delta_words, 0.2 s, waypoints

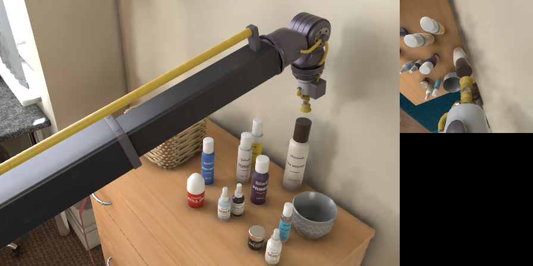R 249 430 736, 15 98 9, 83 -18 53, 40. Camera 667, 0 56 83, 100 0 0

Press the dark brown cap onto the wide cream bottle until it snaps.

R left 4 up 25 near 2 tipaway 5 tipright 8
